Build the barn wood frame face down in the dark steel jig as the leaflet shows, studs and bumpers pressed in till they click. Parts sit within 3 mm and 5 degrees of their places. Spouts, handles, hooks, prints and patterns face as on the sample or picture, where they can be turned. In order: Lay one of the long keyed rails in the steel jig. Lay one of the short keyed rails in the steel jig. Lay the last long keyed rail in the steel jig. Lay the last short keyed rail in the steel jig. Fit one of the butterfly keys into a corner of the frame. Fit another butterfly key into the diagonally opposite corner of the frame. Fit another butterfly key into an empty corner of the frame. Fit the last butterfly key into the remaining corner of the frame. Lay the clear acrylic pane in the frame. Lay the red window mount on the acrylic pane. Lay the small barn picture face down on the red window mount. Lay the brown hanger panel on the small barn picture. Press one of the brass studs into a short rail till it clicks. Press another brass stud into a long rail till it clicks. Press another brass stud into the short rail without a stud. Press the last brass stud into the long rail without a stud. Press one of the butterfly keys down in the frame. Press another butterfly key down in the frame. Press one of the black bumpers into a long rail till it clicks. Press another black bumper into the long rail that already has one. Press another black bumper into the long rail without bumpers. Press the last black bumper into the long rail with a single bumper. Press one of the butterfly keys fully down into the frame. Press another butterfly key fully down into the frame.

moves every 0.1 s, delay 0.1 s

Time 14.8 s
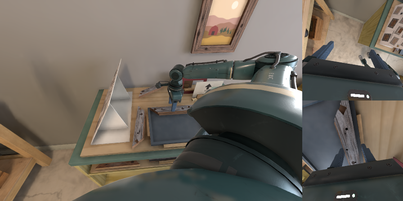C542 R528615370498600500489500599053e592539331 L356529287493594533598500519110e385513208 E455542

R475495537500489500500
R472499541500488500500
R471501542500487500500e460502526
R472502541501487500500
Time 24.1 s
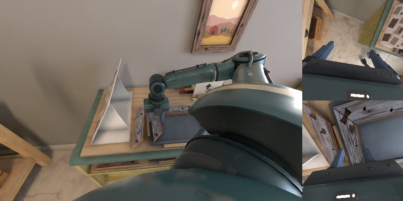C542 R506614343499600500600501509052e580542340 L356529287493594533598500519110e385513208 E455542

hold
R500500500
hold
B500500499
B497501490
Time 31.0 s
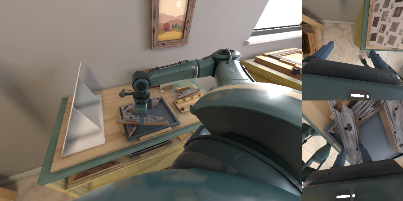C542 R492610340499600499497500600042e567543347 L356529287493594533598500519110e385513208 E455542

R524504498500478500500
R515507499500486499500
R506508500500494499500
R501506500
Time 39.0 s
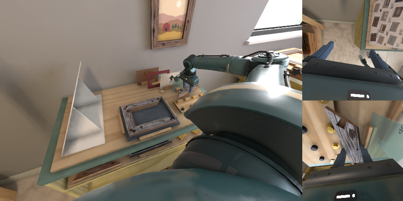C542 R560613407516596522440492580042e589540333 L356529287493594533598500519110e385513208 E455542

R468494470500470500500
R468498469500470500500
R467500469499470500500
R467500470499471499500
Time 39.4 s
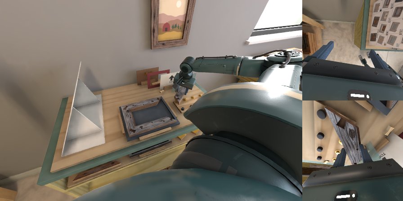C542 R546610393506596528411492546042e595537328 L356529287493594533598500519110e385513208 E455542

R466499469500470500500
R468499469500470500500
R468500469499470500500
R469501471499472499500
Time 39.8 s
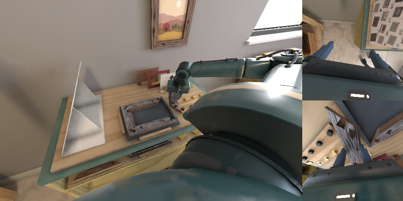C542 R532610380494596528400493502042e597536326 L356529287493594533598500519110e385513208 E455542

R471503473500474500500
R477505478500478500500
R486507487500487500500
R494508495500495500500
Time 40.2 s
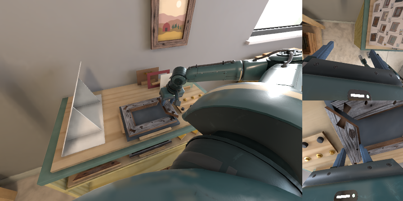C542 R521612369485596524406494466042e596536327 L356529287493594533598500519110e385513208 E455542

R499506499
hold
hold
hold
R500500500
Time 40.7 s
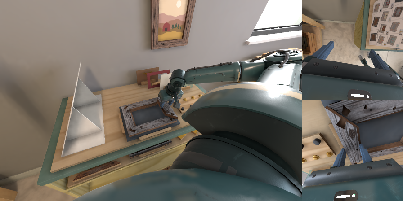C542 R520614368485596524407494464042e595537328 L356529287493594533598500519110e385513208 E455542

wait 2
R501500500
R502501501499500499500
R502504501
R500507500500500499500
R498508499
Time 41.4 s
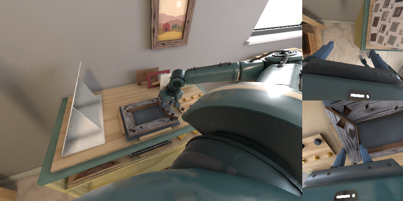C542 R520615369485596523407494464042e595537328 L356529287493594533598500519110e385513208 E455542

R497506499
R498506499
R500507500
R500507500
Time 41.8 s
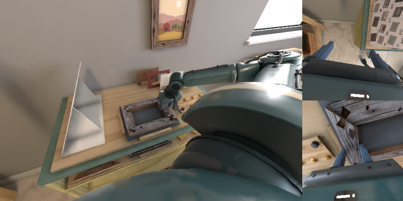C542 R520618368486596523407495464042e593538330 L356529287493594533598500519110e385513208 E455542

R500505500
R501503500
hold
hold
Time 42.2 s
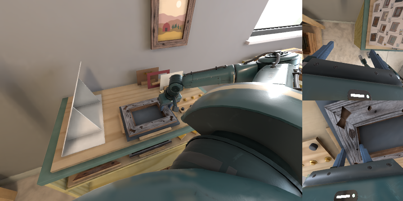C542 R520620368486596523407495464042e593538330 L356529287493594533598500519110e385513208 E455542

R501502500500500500511
hold
hold
hold
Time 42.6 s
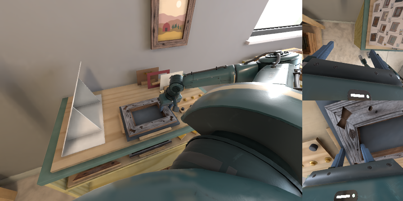C542 R520620368485596523407494465053e593538330 L356529287493594533598500519110e385513208 E455542

hold
hold
R500494500
R501489500500501500477
R510485504499507500500
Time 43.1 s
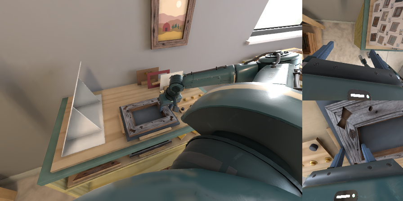C542 R520620368485596523407494464053e593538330 L356529287493594533598500519110e385513208 E455542

R522484508498515501500e512496488
R534489512496522501500e514498485
R541496515495527502500
R544500516495530502500
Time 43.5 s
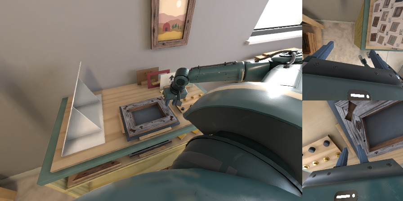C542 R529613372489597522402493484030e598536325 L356529287493594533598500519110e385513208 E455542

R546501516495531502500
R545501516495530502500
R545502517495530502500
R545502517495530501500
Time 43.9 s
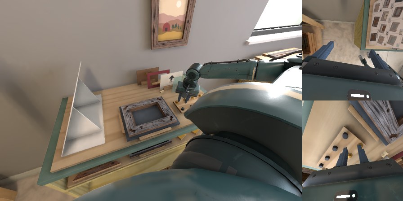C542 R548614379495598518405490530030e602534319 L356529287493594533598500519110e385513208 E455542

R546502516494530501500
R545501516495529502500
R545502516495530502500
R544502516495530501500
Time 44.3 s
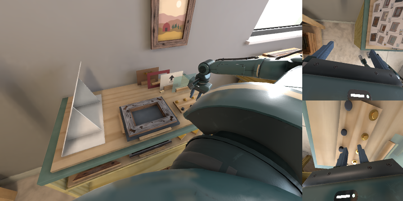C542 R568615386499599510429492570030e602534318 L356529287493594533598500519110e385513208 E455542

R544502516495529501500
R539501514496526502500
R533501511497522501500
R524501508497516500500
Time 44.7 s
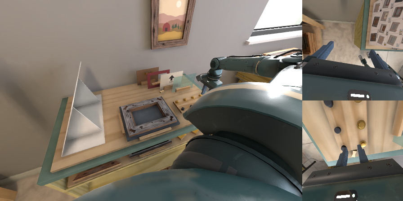C542 R586615393498600503465497594030e600535321 L356529287493594533598500519110e385513208 E455542

R514500505498509500500
R506500503500504500500
hold
hold
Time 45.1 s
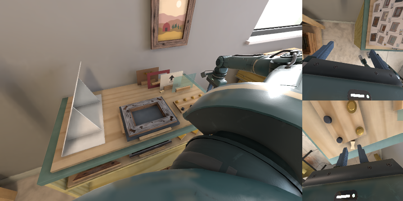C542 R593616396498600500481500598030e598536324 L356529287493594533598500519110e385513208 E455542

hold
hold
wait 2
R500504500499501500500
R500508500
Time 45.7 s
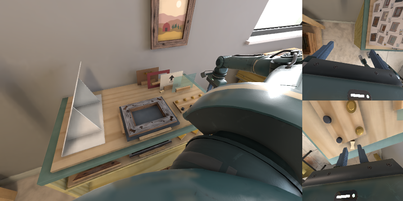C542 R593616396498600500481499598030e598536324 L356529287493594533598500519110e385513208 E455542

R500512500500501500500
R500514500
R500513500
R500510500
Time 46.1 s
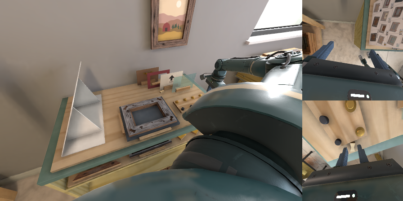C542 R593620396498600500483500598030e597537326 L356529287493594533598500519110e385513208 E455542

R500505500
hold
hold
R500500500500500500470
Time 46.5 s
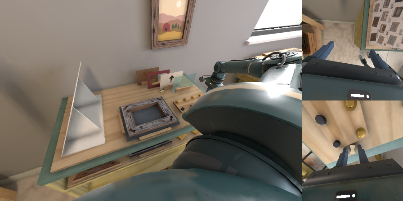C542 R593623396498600500483500598030e596538327 L356529287493594533598500519110e385513208 E455542

hold
hold
hold
hold
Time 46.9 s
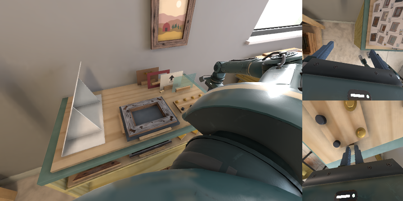C542 R593623396498600500483500598013e596538327 L356529287493594533598500519110e385513208 E455542

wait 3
R500495500
R499488500
R495479497500498500500
R489475492500495500500e512496486
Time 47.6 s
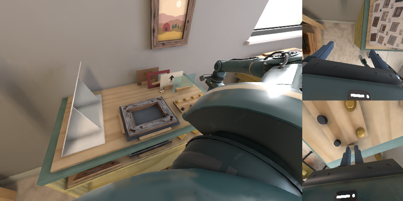C542 R593621396498600500483500598012e597537326 L356529287493594533598500519110e385513208 E455542

R476480483500490500500e514496482
R464488475500485500500
R458495471499483500500
R457499471499483500500
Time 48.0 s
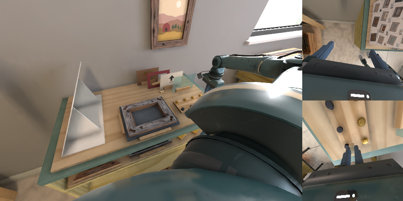C542 R583612389498600500468499595012e602535319 L356529287493594533598500519110e385513208 E455542

R457501471499482501500
R457501471500482501500
R457501470500482500500
R458500471500483500500e498503503
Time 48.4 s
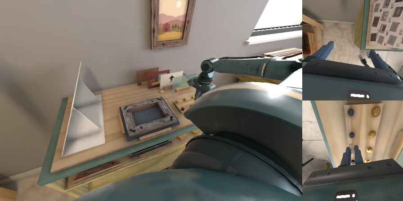C542 R565612376498600500444499583012e604533315 L356529287493594533598500519110e385513208 E455542

R457500471499483501500e497505505
R457501472499482501500
R457501471500482500500
R459500472500483500500
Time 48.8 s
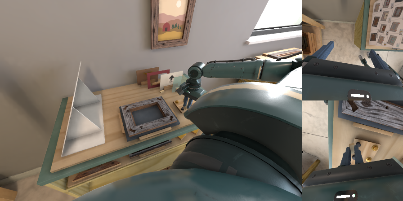C542 R546612363499600499424499565012e603533318 L356529287493594533598500519110e385513208 E455542

R463500475500485500500
R469500479500487501500
R479501485499491501500
R487501490499495500500
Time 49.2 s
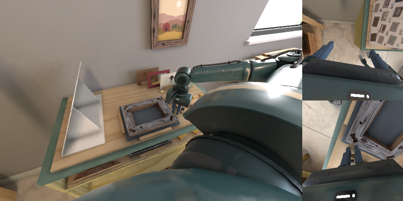C542 R531612352499600500411499546012e598535324 L356529287493594533598500519110e385513208 E455542

R494500496500497500500
hold
R500500500
R500500500
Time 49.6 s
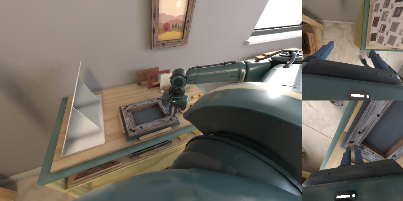C542 R527612349499600499409499541012e597536326 L356529287493594533598500519110e385513208 E455542

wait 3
R500504500
R500508500
R500510500
R500509500
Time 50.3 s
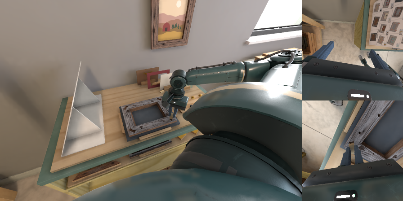C542 R527614349499600499409499541012e596536326 L356529287493594533598500519110e385513208 E455542

R500508500
R500508499
R501511499
R501514498
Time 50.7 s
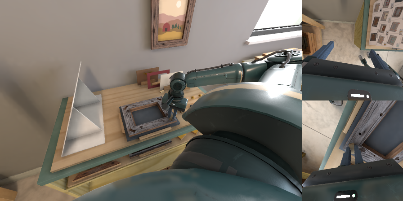C542 R527616350499600500409499541012e596537327 L356529287493594533598500519110e385513209 E455542

R501515498
hold
hold
R501516498
R501518498
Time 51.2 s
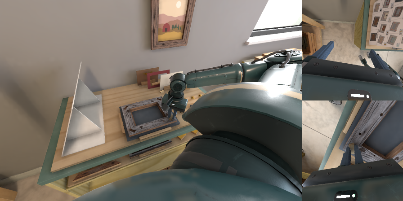C542 R527617350499600501409498541012e596537328 L356529287493594533598500519110e385513209 E455542

R502519498
R502518498
R501516498498501499500
hold
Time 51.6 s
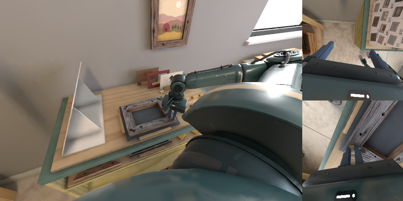C542 R527618350498600501409498541013e596537328 L356529287493594533598500519110e385513209 E455542

R501515498
hold
R501514498
R501511499
R501508499
R500504499
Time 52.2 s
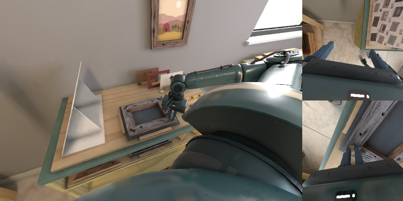C542 R527618350498600501409498542013e596537328 L356529287493594533598500519110e385513209 E455542

R500501500499500499517
hold
hold
R500500500499500500500
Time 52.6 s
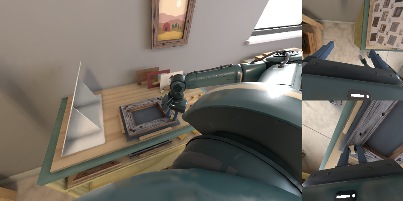C542 R527618349499600500409499542029e595537327 L356529287493594533598500519110e385513208 E455542

R500499500
R500496500
R500493500
R500492500
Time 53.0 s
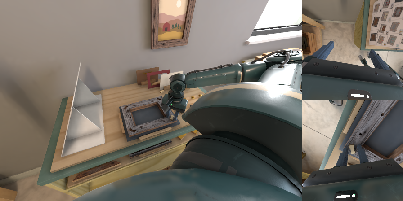C542 R527617349499600499409499542030e595537327 L356529287493594533598500519110e385513208 E455542

R500493500
R500495500
hold
hold
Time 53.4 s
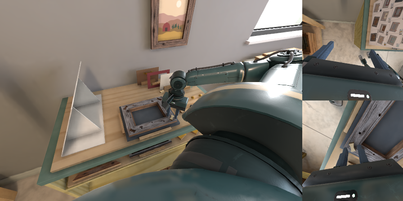C542 R527614349499600499409499542030e596536326 L356529287493594533598500519110e385513208 E455542

R500501500500500500470
hold
hold
hold
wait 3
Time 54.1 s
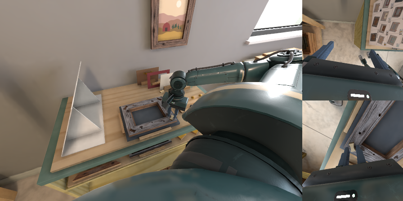C542 R527614349499600499409499542016e596536327 L356529287493594533598500519110e385513208 E455542

hold
hold
R500503500
R500506500
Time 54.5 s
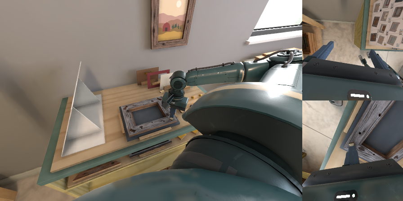C542 R527614349499600499409499542000e596536327 L356529287493594533598500519110e385513208 E455542

R500509499
R501512498
R502514498
R502518497
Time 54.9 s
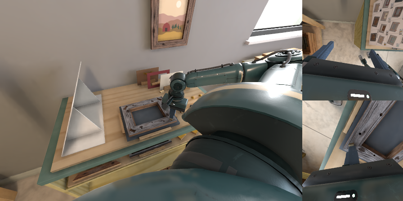C542 R527616350498600501409498542000e596537327 L356529287493594533598500519110e385513209 E455542

R502518497
hold
hold
hold
R502520497
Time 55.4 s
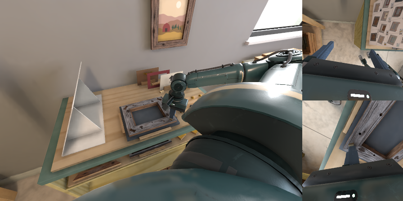C542 R527616350498600502409497542000e596536328 L356529287493594533598500519110e385513209 E455542

R502522497
R500502502500500500510 L500501504
R500502502499500500505 L500501504
hold
hold
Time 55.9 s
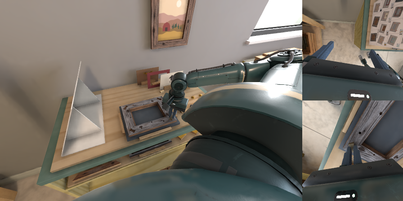C542 R527616349497600501409497542009e596536326 L356529287493594533598500519110e385513208 E455542

hold
hold
hold
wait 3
R502499499
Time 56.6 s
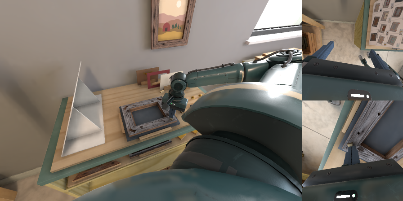C542 R527616350497600501409497542000e596536327 L356529287493594533598500519110e385513208 E455542

R502496499
R500494500
R500494500
R500496500
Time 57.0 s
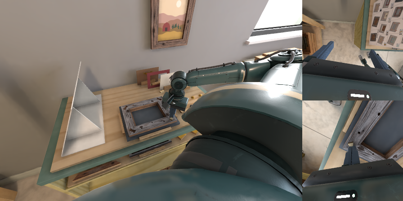C542 R527614350497600501409497542000e596536326 L356529287493594533598500519110e385513208 E455542

hold
hold
hold
R500497500500500500524
R500493500
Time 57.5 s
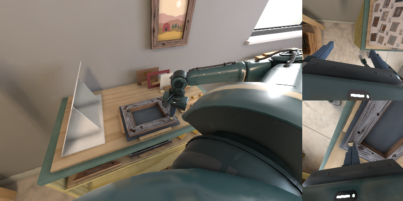C542 R527613350498600501409497542000e597536326 L356529287493594533598500519110e385513208 E455542

R500488500
R500484500
R500486500
R500491500
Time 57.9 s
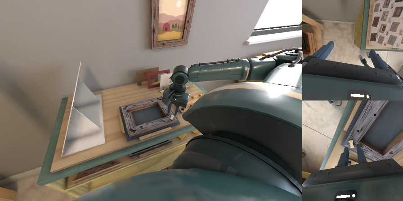C542 R527608350497600501409497542024e598535325 L356529287493594533598500519110e385513208 E455542

R500496500
hold
hold
hold
B499499501
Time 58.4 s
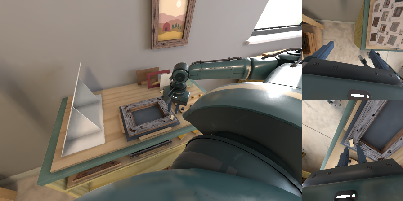C542 R527606350498600501409497542024e598535324 L356529287493594533598500519110e385513208 E455542

B498495505
B496490510
B493486515
B491481519
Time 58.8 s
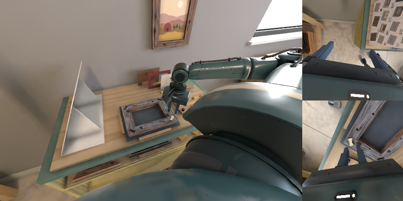C542 R527606350498600501409497542024e598535323 L356529287493594533598500519110e384513209 E455542

B489476524
B488472528
B487469531
B486467534
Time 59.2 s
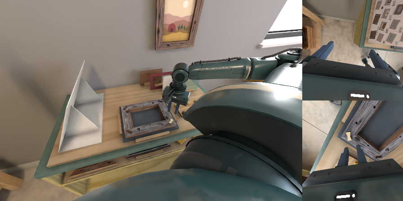C542 R527606350498600501409497542024e597535323 L356529287493594533598500519110e383513209 E455542

B484465536
B484463538
B484463537
B484463537
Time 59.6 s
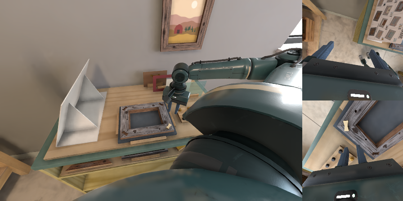C542 R527606350498600501409497542024e597535322 L356529287493594533598500519110e383513209 E455542

B484464537
B485465536
B486468533
B488471529
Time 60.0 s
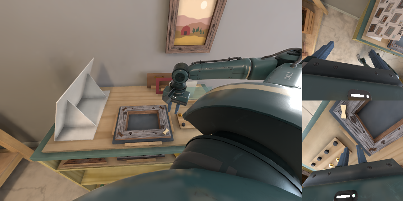C542 R527606350498600501409497542024e597535323 L356529287493594533598500519110e383513209 E455542

B489474526
B490478523
B492483518
B494487513
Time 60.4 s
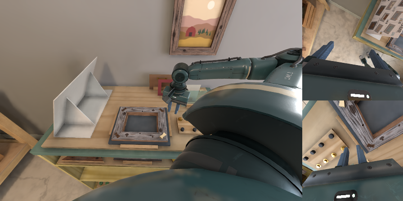C542 R527606350497600501409497542024e597535323 L356529287493594533598500519110e384513209 E455542

B496492509
hold
hold
hold
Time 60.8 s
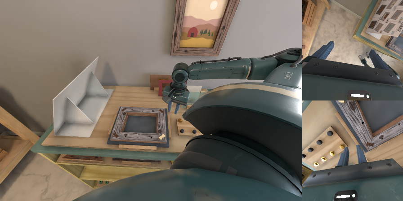C542 R527606350497600501409497542024e598535324 L356529287493594533598500519110e385513208 E455542

hold
hold
hold
hold
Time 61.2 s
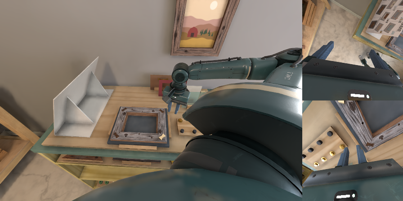C542 R527606350498600501409497542024e598535324 L356529287493594533598500519110e385513208 E455542

R501499505501498499514
R502497512501494499500
R503495523502489498500
R504494534503485497500
